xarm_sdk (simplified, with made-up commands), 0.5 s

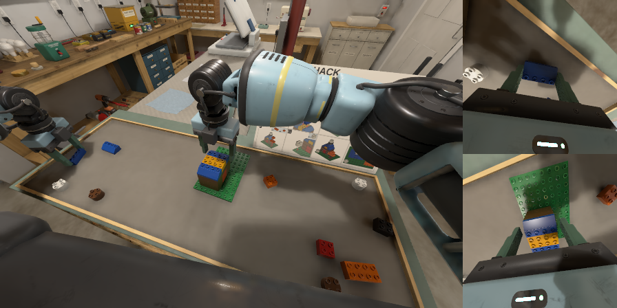R 484 105 95, 0 0 -100, -20 -98 0, 77. L 445 626 27, -1 0 -100, 97 23 -1, 63. Base. Head 10 49. Camera 185 13 442, 65 11 -75, 17 -99 0
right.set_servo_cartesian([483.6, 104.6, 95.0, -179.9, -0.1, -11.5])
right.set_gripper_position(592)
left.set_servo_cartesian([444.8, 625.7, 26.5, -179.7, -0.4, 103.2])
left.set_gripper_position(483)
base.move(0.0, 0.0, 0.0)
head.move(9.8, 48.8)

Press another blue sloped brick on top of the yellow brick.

right.set_servo_cartesian([471.9, 56.4, 123.1, -180.0, -0.2, -12.5])
right.set_gripper_position(398)
left.set_servo_cartesian([446.8, 579.7, 57.5, -179.8, -0.3, 92.8])
left.set_gripper_position(410)
base.move(-0.1, 0.0, 0.0)
